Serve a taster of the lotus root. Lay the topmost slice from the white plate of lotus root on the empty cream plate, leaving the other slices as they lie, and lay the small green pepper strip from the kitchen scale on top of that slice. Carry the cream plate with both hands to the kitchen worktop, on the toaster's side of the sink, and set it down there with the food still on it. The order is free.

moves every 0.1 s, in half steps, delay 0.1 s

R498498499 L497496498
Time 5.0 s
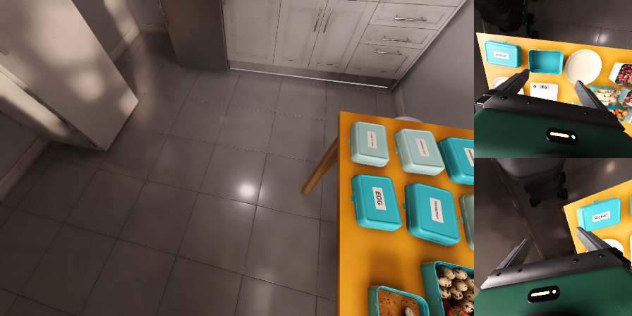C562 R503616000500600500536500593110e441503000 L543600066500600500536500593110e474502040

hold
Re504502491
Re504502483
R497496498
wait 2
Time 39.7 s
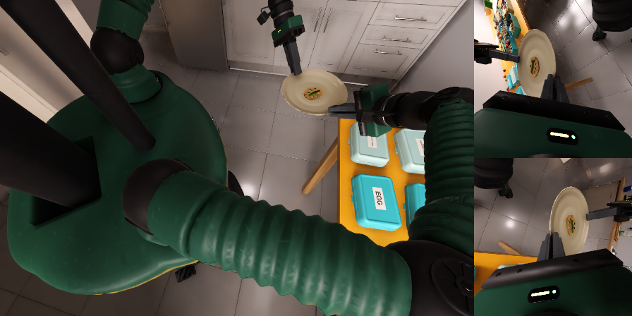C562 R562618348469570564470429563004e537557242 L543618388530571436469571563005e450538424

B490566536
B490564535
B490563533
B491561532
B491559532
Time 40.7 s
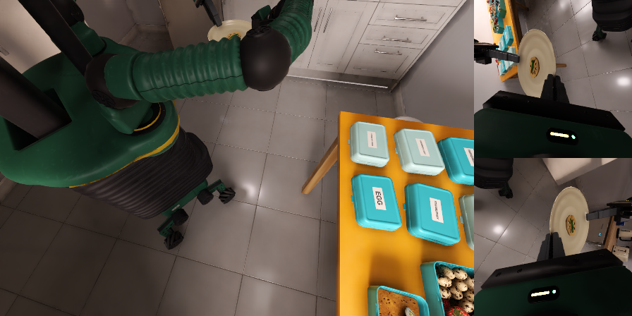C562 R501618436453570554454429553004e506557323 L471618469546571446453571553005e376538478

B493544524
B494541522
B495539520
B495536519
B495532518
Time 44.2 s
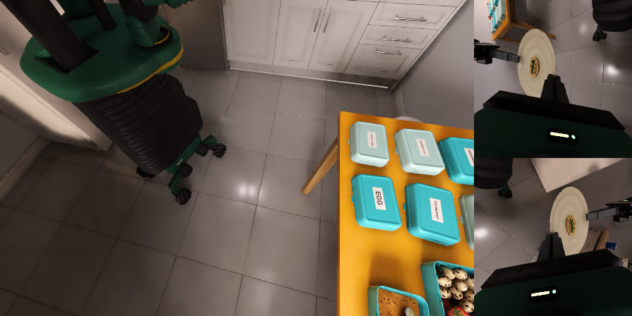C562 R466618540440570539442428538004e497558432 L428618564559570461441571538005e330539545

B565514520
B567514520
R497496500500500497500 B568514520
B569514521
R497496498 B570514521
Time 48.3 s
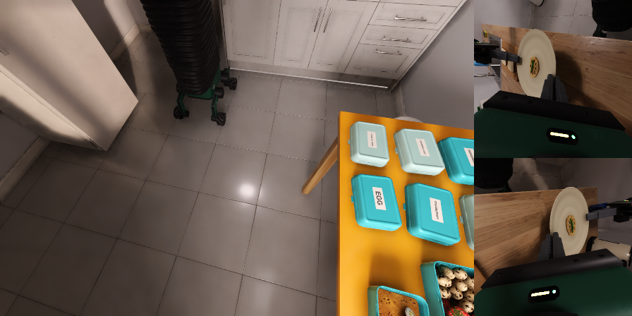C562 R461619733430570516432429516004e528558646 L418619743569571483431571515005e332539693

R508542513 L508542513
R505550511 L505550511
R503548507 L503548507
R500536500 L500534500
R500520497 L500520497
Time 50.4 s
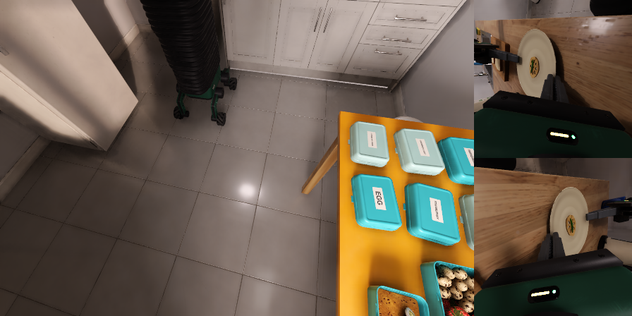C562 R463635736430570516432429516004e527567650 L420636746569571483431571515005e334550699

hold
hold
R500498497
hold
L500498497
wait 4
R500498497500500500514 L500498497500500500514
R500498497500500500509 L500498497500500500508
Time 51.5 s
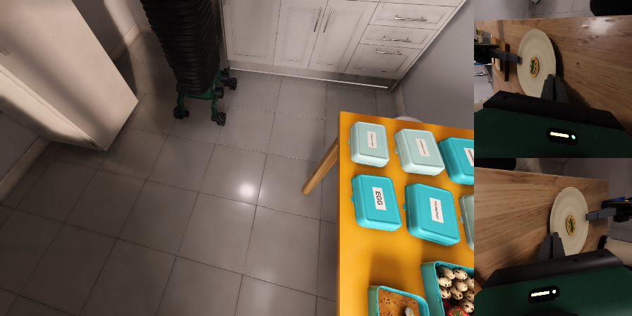C562 R463635736430570516432429516004e527567650 L420636746569571483431571515005e334550699

R498498499
hold
R502496497 L496496499
R508492496 L490492500
R513486495 L484486501
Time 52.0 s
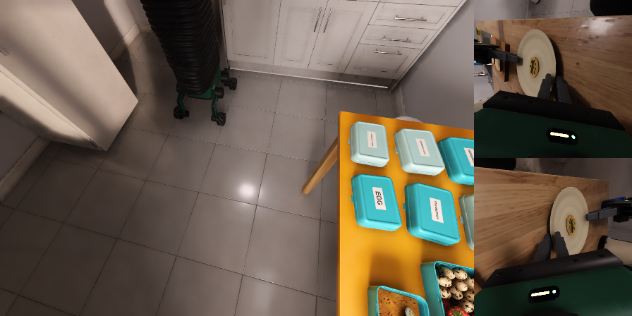C562 R463636736430570516432428516013e527567650 L420636745569571483431571515013e334550699

R522480493 L479480502
R525466493 L475466504
R522444493 L476444503
R515426486500500500509 L480426493500500500510
R505414472e506458475 L483414476
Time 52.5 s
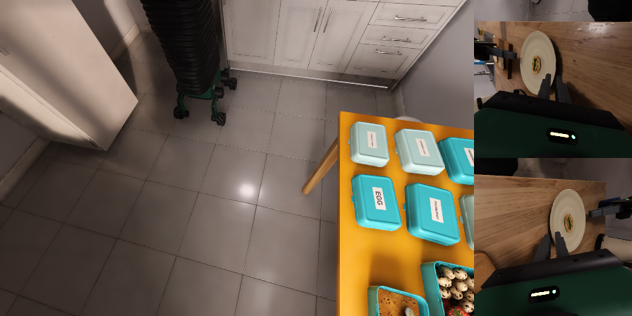C562 R468628734430570516432429516013e529563647 L414628747569571484431571515013e332546696

R496414453500500500528 L482414456500500500529
R491424433 L480424435
R490438427 L479440429
R492450435499498502500 L481452437
R493464454 L486464454
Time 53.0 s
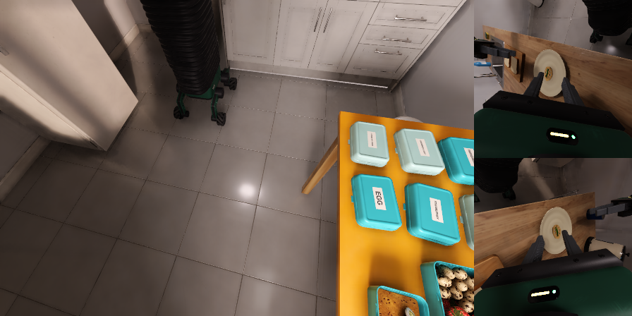C562 R468608721431571517431429516045e531550634 L409609735569571485431570515045e326529683

R495476469e504494476 L491476471
R497486483 L494486484
hold
hold
R497498498
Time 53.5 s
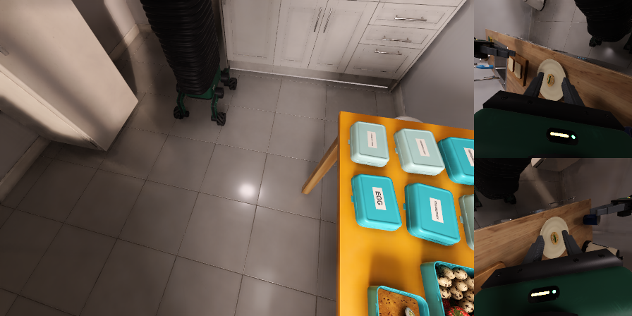C562 R467603714431570516432429516045e532547627 L407603728569571484431570515045e325524676

hold
hold
hold
R497496498 L497496498
hold
hold
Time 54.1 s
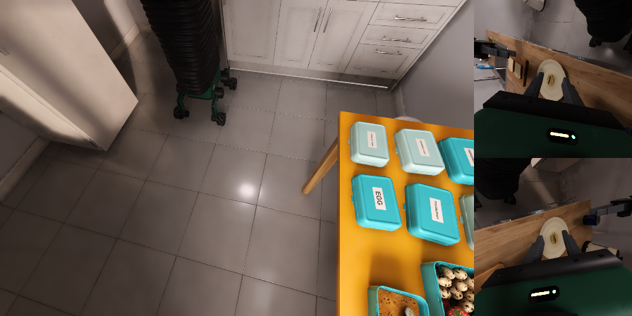C562 R467603714430570516432429516045e532547627 L406603728569571484431571515045e325524676

hold
hold
hold
hold
hold
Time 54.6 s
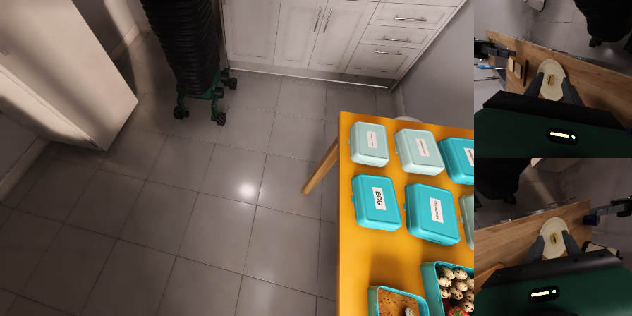C562 R467603714430570516432429516045e532546627 L406603728569571484431571515045e324524676

hold
hold
hold
hold
hold
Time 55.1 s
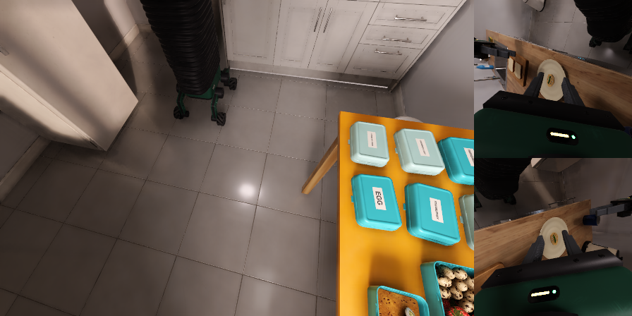C562 R467603714430570516432429516045e532547627 L406603728569571484431571515045e324524676

done
